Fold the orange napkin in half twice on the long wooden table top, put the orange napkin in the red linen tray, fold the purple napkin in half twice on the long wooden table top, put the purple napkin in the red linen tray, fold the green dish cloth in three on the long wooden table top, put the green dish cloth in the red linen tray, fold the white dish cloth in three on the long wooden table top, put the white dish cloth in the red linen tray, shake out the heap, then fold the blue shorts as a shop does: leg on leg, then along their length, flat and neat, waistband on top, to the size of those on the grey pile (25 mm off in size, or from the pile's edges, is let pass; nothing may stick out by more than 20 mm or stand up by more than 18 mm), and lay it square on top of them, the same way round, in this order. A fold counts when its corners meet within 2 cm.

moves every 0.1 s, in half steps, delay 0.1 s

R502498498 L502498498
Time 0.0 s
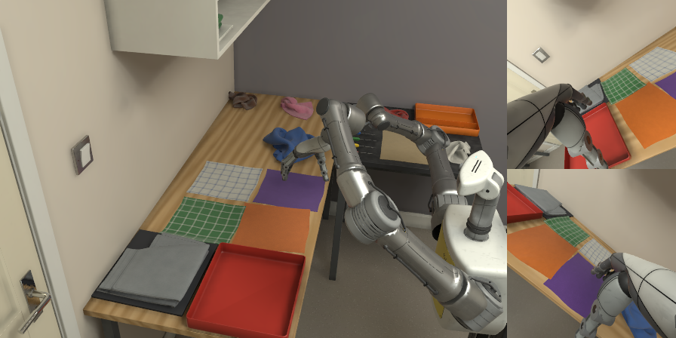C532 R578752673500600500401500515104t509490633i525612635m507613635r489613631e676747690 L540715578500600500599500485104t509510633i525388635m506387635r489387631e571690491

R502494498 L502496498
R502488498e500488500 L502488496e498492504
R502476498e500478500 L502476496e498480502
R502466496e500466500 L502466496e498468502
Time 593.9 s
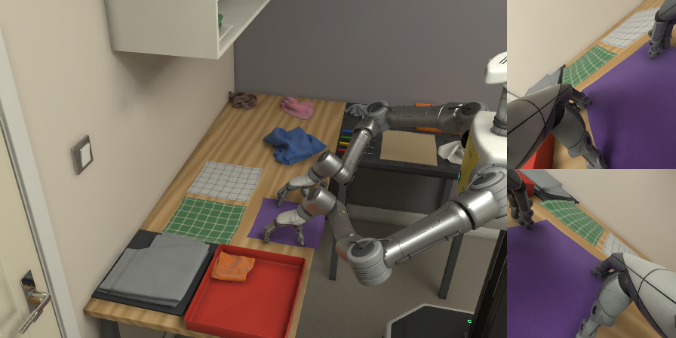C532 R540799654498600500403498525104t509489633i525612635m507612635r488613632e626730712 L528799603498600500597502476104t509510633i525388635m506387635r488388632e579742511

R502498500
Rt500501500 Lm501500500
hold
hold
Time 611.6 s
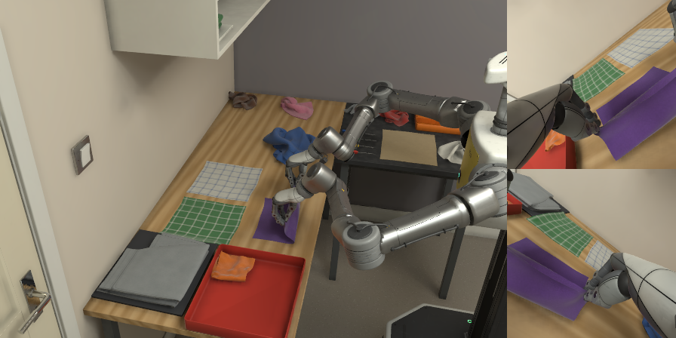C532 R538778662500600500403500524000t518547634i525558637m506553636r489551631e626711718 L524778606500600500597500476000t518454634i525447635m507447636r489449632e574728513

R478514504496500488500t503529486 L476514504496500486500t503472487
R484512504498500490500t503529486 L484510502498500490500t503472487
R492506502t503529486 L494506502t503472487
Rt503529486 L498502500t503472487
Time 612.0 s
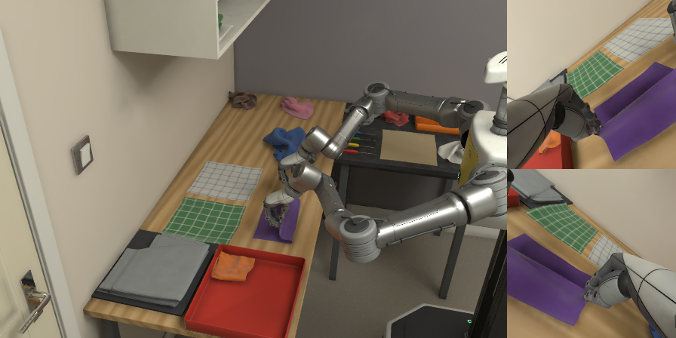C532 R534781663508600498403509524000t518548634i525558637m506553636r489551631e623711714 L521781607509600498597491476000t518454634i525447635m507447636r489449632e573727517

R502498500500500500500t503529486 Lt503472487
Rt503529486 Lt503472487
R502498500t503529486 Lt503472487
Rt503529486 Lt503472487
Rt503529486 Lt503472487
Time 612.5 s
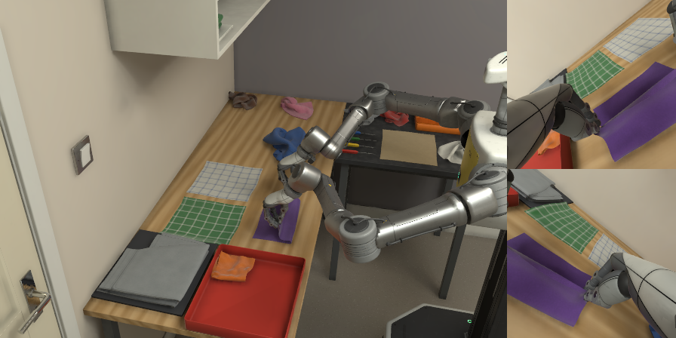C532 R534781663508600498403509524000t518548634i525558637m506553636r489551631e623711714 L521781607508600498597492476000t518454634i525447635m507447636r489449632e573727517

Rt503529486 Lt503472487
Rt503529486 Lt503472487
Rt503529486 Lt503472487
R502492500t503529486 L502492498t503472487
R502482500t503529486 L502482498t503472487
R500470500t503529486e496478498 L502470500500500498500t503472487
R498462500500500498500t503529486 L502464500t503472487
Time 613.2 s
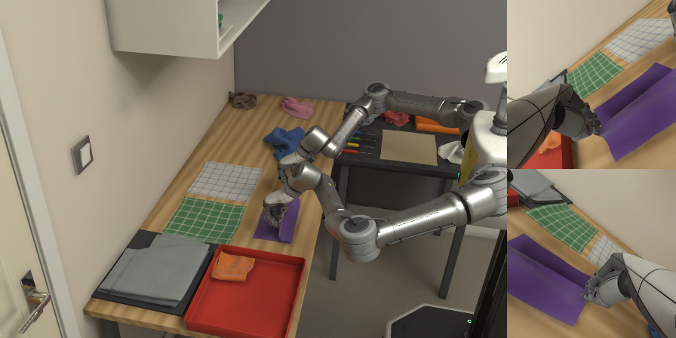C532 R534779663508600498403509524000t518548634i525558637m506553636r489551631e623709715 L521779607508600498597491476000t518454634i525447635m507447636r489449632e572726517

R494464502t503529486 L500464500498500498500t503472487
R492472502500500498500t503529486 L498472500t503472487
R490490502500500496500t503529486 L496490500498500496500t503472487
R488508502498500494500t503529486 L492510500498500494500t503472487
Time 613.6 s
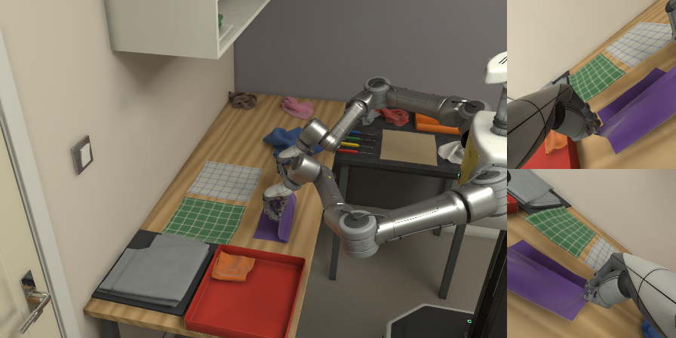C532 R533773663510599498404510524000t518548634i525558637m506553636r489551631e622705714 L520773607510599497597490476000t518454634i525447635m507447636r489449632e571722518

R486524504498500492500t503529486 L486524502498500492500t503472487
R484534504498500490500t503529486 L482534504498500490500t503472487
R482536504498500490500t503529486 L482534504498500490500t503472487
R482532506498500492500t503529486 L482532504498500492500t503472487
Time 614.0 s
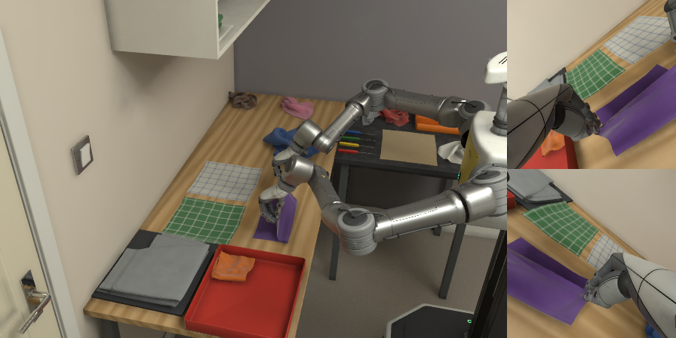C532 R529779664517599496404517524000t518548634i525558637m506553636r489551631e619708709 L517779608517598496596483476000t518454634i525447635m507447636r489449632e571724522

R482528506498500494500t503528487 L480528504498500494500t503472487e498504530
R478526506498500494500t503528487 L478526504498500494500t503472487
R478524506498500492500t503528487 L478524504498500494500t503472487
R478522504500500494500t503528487 L478524504498500494500t503472487
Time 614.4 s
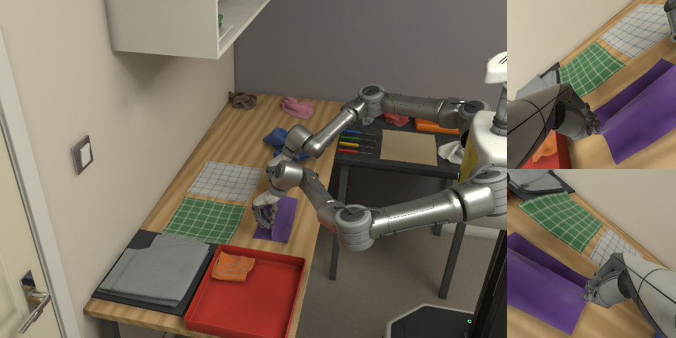C532 R524785665522597494406523523000t518548634i525558637m506553636r489551631e615712704 L512785609523597494594476476000t518454634i525447635m507447636r489449632e570725529

R482516504500500496500t503528487 L482518504500500494500t503472487
R488512504500500496500t503528487 L486510502500500496500t503472487
R494506502t503528487 L494504502t503472487
R498500500t503528487 L498500500t503472487
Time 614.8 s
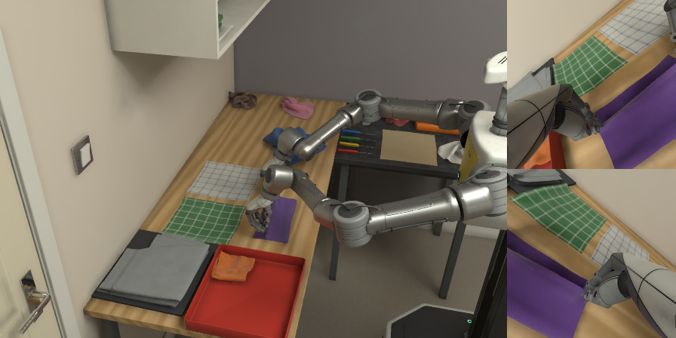C532 R521789666527596493407528523000t518548634i525558637m506553636r489551631e612714700 L509789610527596493593472477000t518454634i525447635m507447636r489449632e570726533

Rt503528487 Lt503472487
Rt503528487 Lt503472487
Rt503528487 Lt503472487
Rt503528487 Lt503472487
Rt503528487 Lt503472487
R504496500t503528487 Lt503472487
Rt503528487 Lt503472487
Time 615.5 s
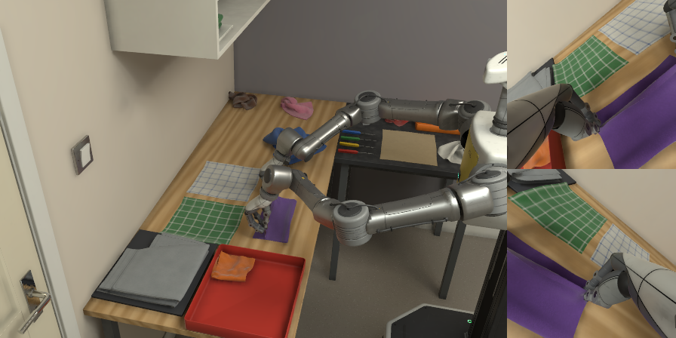C532 R520789666526596494407527523000t518548634i525558637m506553636r489551631e612714700 L508789610527596493593473477000t518454634i525447635m507447636r489449632e570726533

Rt503528487 Lt503472487
Rt503528487 Lt503472487
Rt503528487 Lt503472487
R502498500t503528487 Lt503472487
R500500500500500498500t503528487 L500500500500500498500t503472487
R496504500498500496500t503528487 L496504500498500496500t503472487
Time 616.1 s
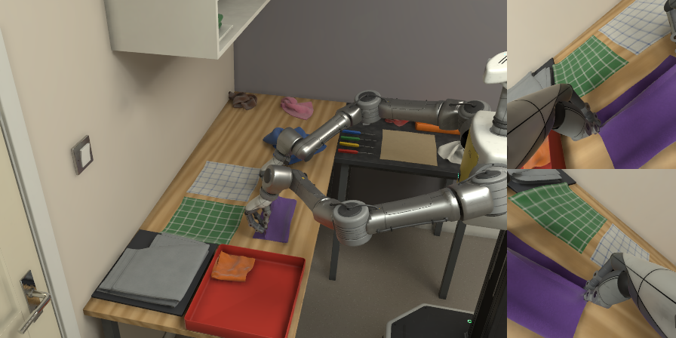C532 R520789666527596493407528523000t518548634i525558637m506553636r489551631e612714699 L508789610527596493593472477000t518454634i525447635m507447636r489449632e570726534

R492506502498500496500t503528487 L492508502498500496500t503472487
R490510504498500494500t503528487 L492510502498500494500t503472487
R488512504500500494500t503528487 L490512502498500494500t503472487
R486512502500500492500t503528487 L486514502498500494500t503472487
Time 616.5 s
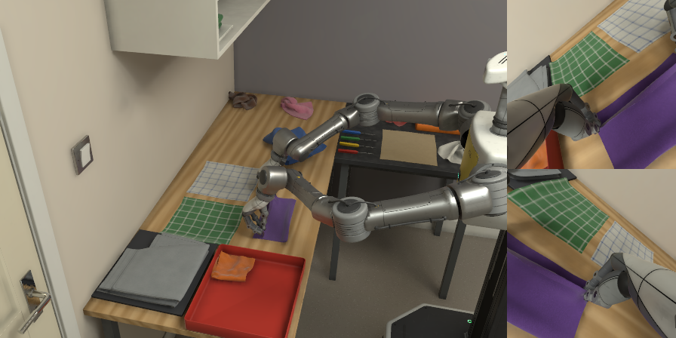C532 R518792667531595492408532523000t518548634i525559637m506553636r489551631e609715694 L506792611531595492592468477000t518454634i525447635m507447636r489449632e571726539

R486514504498500492500t503528487 L486514502498500492500t503472487
R488514504498500494500t503528487 L488514502498500492500t503472487
R490514504500500494500t503528487 L490512502498500494500t503472487
R492512502500500494500t503528487 L492512502498500494500t503472487
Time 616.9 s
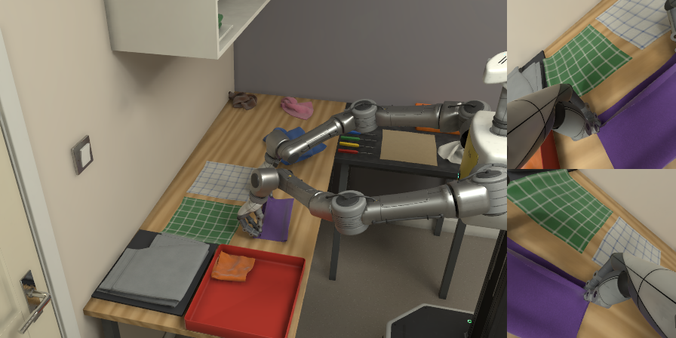C532 R515795668537593491410538522000t518548634i525559637m506553636r489551631e605718685 L503795611537592491590462478000t518454634i525447635m507447636r489449632e571726548

R496508500500500496500t503528487 L496510500t503472487
R498506500500500496500t503528487 L498506498498500498500t503472487
Rt503528487 Lt503472487
Rt503528487 Lt503472487
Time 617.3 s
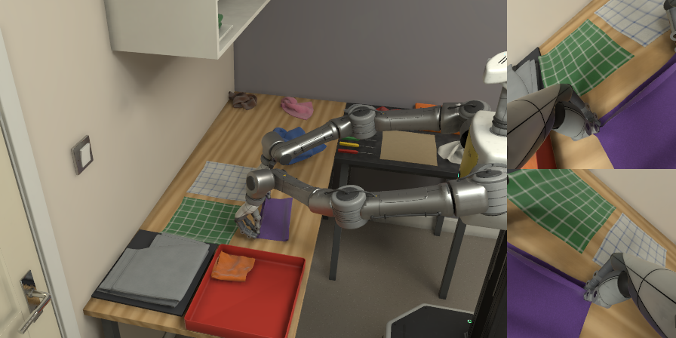C532 R513797668540591490412541522000t518548634i525559637m506553636r489551631e603720678 L501797612540591490589459478000t518454634i525447635m507447636r489449632e572726554

Rt503528487 Lt503472487
Rt503528487 Lt503472487
Rt503528487 Lt503472487
Rt503528487 Lt503472487
R508496500t503528487 Lt503472487
R510496498t503528487 L506498498t503472487
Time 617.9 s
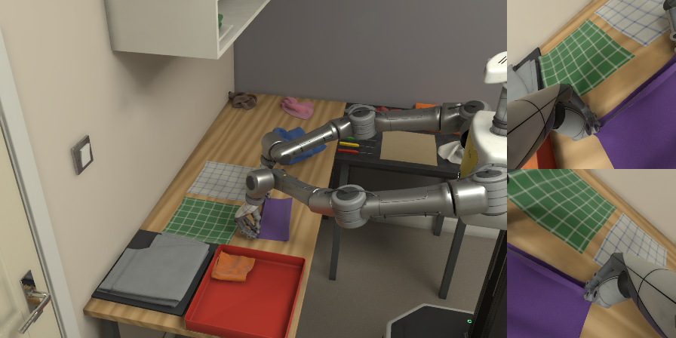C532 R513797668539591490411541522000t518548634i525559637m506553636r489551631e603720679 L501797612539591490589459478000t518454634i525447635m507447636r489449632e572726554

Rt503528487 Lt503472487
Rt503528487 Lt503472487
Rt503528487 Lt503472487
Rt503528487 Lt503472487
R504496500500500504500t503524489i496481492m500492495r500502501 L504496498502500504500t503476488i496514493m499507495r500498500
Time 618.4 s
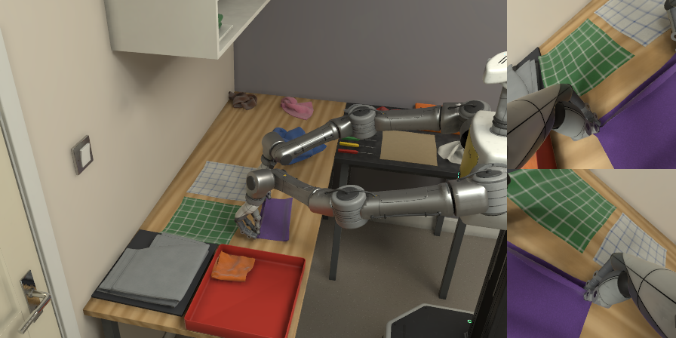C532 R514797668539591490411541522000t518548634i525559637m506553636r489551631e604720679 L502797612539591490589459478000t518454634i525447635m507447636r489449632e572726553

R502496502502500510500t500508496i498493497m500502498r500510501 L502496498504500510500t500492495i499499499m499497498r500491500
R502496502504500516500t498488499i499510499m500512498r500514500e510496530 L500496498504500514500t498510499i500488500m499487498r500483500
R502496500504500518500t497481500i499513499m499512498r500519501 L502498500504500516500t497518501i499482501m500486500r500480501
R502496500504500518500t496478501i499515499m500517500r500512500 L500498498504500518500t497520502i499484500m500484501r500488500
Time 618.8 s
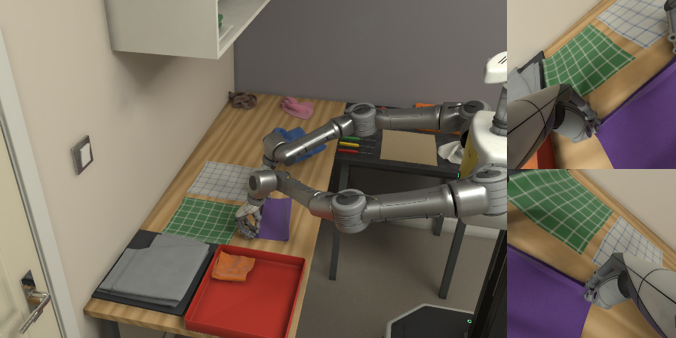C532 R513797668532595492408533523002t518544633i525563636m506561635r489563631e606718687 L501797612532594492591467477001t517457633i526440635m506439634r489436631e572728546

R500498500504500516500t498488501i500507499m500510501r500507500 L500498500504500516500t498511501i499491500m500491501r500494500
R498498500502500516500t499497500i500501499m500505501 L500498498504500516500t499503500m500496500r500499499
R500498500502500516500 L500498500506500516500e500508480
R502498500504500516500i500499500 L500496500506500516500
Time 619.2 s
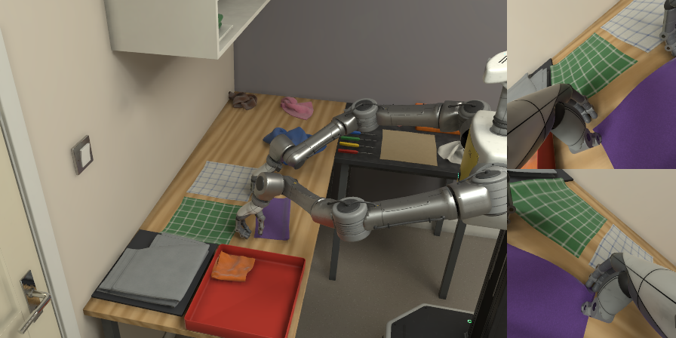C532 R512797669520598495405521524029t515528634i525573635m506573635r489573632e609719693 L500797612520598494595479477028t515472634i525428635m506427635r489427631e572730539

R500498500504500516500 L500498500504500516500
R500498498502500514500e506504508 L500498500502500514500
hold
L502498500
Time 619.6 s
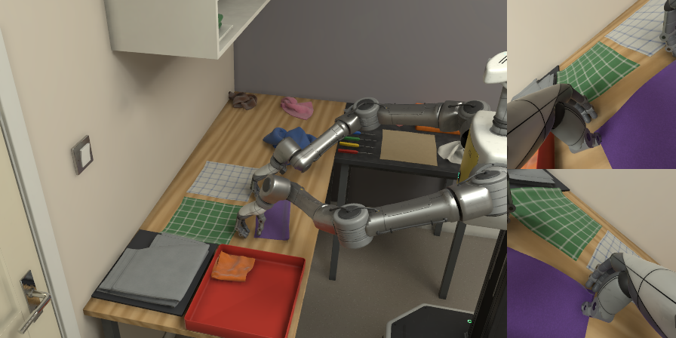C532 R511797669510599498403510524028t515529634i525572635m506573635r489573632e611719697 L499797612510599497597490476028t515471634i525428635m507427635r489427631e572731536

hold
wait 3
R502498500
R500498500
hold
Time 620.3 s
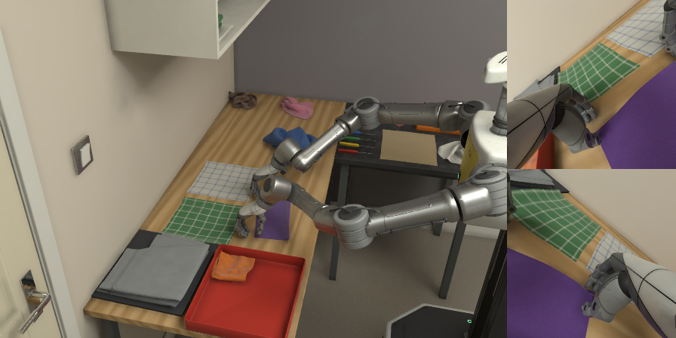C532 R511797669510599497403510524028t515529634i525572635m506573635r489573632e611719696 L499797612510599497597490476028t515471634i525428635m507427635r489427631e572731536

L502498500
hold
L502496500
R496498502500500502500 L496496502
R488498502 L488498502502500502500
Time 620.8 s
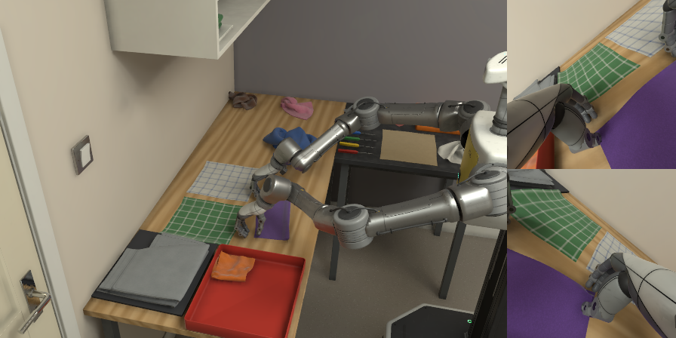C532 R510797669510599497403510524028t515529634i525572635m506573635r489573632e611719696 L498797612510599497597489476028t515471634i525428635m507427635r489427631e572731537

R482498504502500504500 L480498504502500504500
R478494504502500506500 L478496504502500506500
R482488504 L480488504
R486480504 L486480504
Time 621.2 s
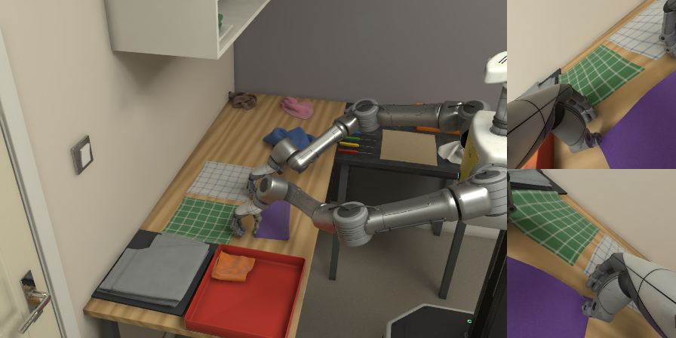C532 R506797670507600498403508524028t515529634i525572635m506573635r489573632e609720693 L494797614508600498597492476028t515471634i525428635m507427635r489427631e572731540

R492468502 L492468502500500502500
R498462500 L498462500
R504462498 L504462498
R510464498 L510464498
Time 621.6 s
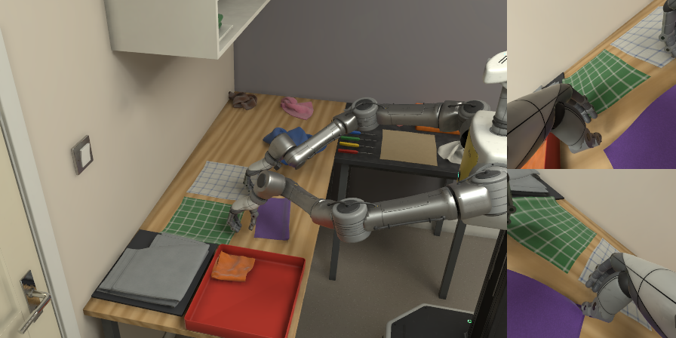C532 R504790670507600498403507524028t515529634i525572635m506573635r489573632e609717693 L492790614507600498597493476028t515471634i525428635m507427635r489427631e571728540

R516466498 L516466494e494480488
R522468496 L520468494
R526470494 L524472494
R526474492500500500500e506482514 L526474494
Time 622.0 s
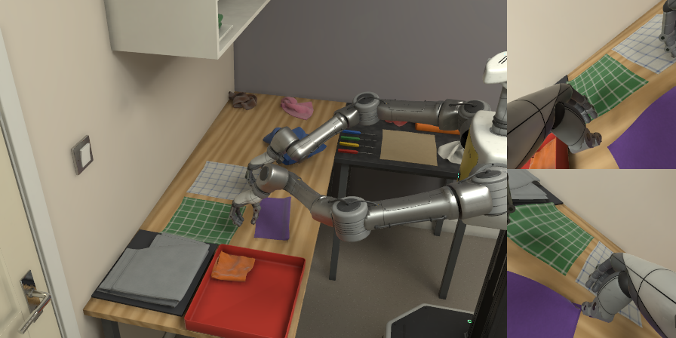C532 R507784670506600498403507524028t515529634i525572635m506573635r489573632e611713698 L495784613506600498597493476028t515471634i525428635m507427635r489427631e570724535

R522480494 L524480494
R518486496 L518486496
R512492498 L512492498
hold
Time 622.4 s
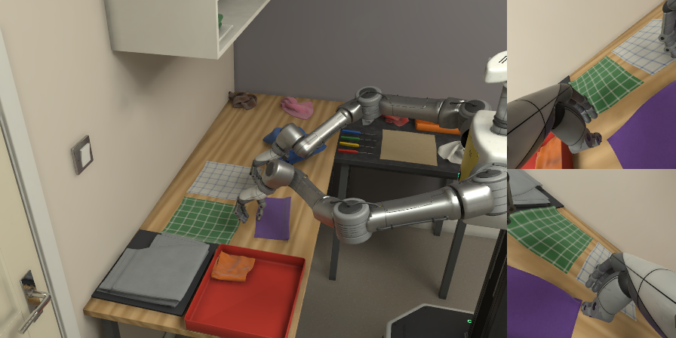C532 R511780669506600498403506524028t515529634i525572635m506573635r489573632e613710701 L499780613506600498597493476028t515471634i525428635m507427635r489427631e570723532

L502498498
hold
hold
hold
R506498502t499496500i500504500m500504500r500504500 L506498502500504500500t499503500i500497500m500497500r500496500
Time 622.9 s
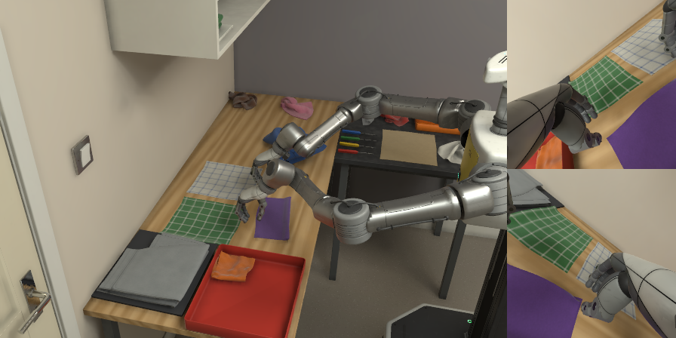C532 R511780669507600498403507524028t515529634i525572635m506573635r489573632e613710701 L499780612507600498597493476028t515471634i525428635m507427635r489427631e570723531

R510498506500498502500t499493500i500508500m500507500r500508500 L508498508500510500500t499507500i500493500m500493500r500493500
R514496512t499493500m500507500 L512498514502516502500t498510500i500490500m500490500r500490500
R516494516500496502500 L518498518502522502500t498511500i500489500m500489500r500490500
R520494518500494502500 L520498518502526502500t498511500i500489500m500490500r500489500
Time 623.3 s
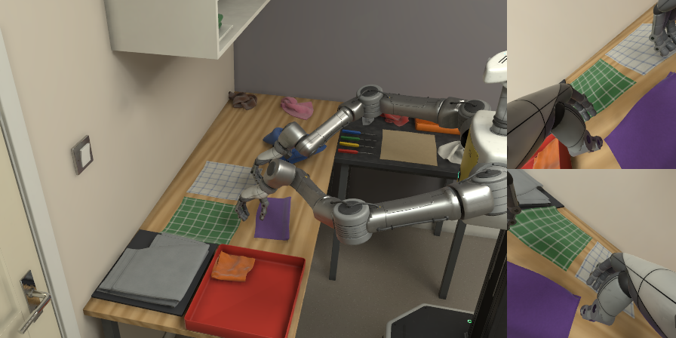C532 R513780671505600498403506523042t514522634i525580635m506580635r489580632e615709705 L501780615506600498594494465047t513481634i525417636m507417635r489417631e570723531

R522494520500494502500 L520498520502528502500t498511500i500489500m500490500r500489500
R522494520500496502500 L520500522502528504500t498511500i500489500m500489500r500489500
R522496520500496500500 L522500522502528502500t498511500i500490500m500489500r500489500
R524496518500494500500 L522500522502530502500t498511500i500490500m500489500r500489500
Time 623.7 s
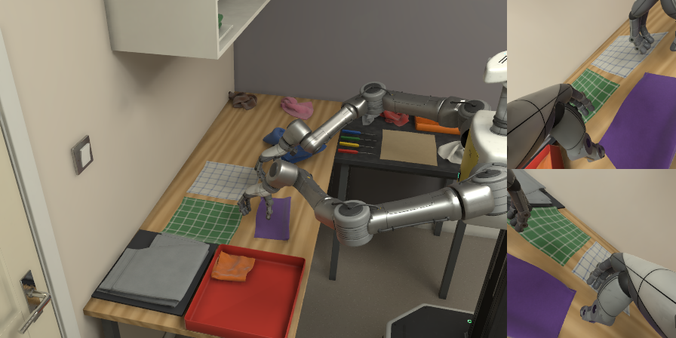C532 R517779675504600499402504519043t514521634i525580635m506580635r489581632e619709710 L505781620503600498584496447075t511495634i525403636m507403635r489403631e570724530

R524494518500494502500 L518500520502530502500t498510500i500490500m500489500r500489500
R524494518500494502500 L518500520502528502500t498510499i500489500m500489500r500490500
R524496516500496502500e516492518 L520500520504528502500t499508499i500491499m500491500r500492500
R524496518500496502500 L520500520504528502500r500495500e498494506
